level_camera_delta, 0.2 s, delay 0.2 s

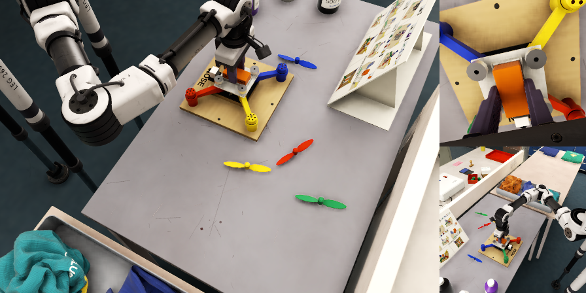R -14 810 664, 0 100 0, -48 0 -88, 30. Base. Camera 896, -6 87 49, 100 7 0

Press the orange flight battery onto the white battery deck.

R500501500500500500510 B500500500
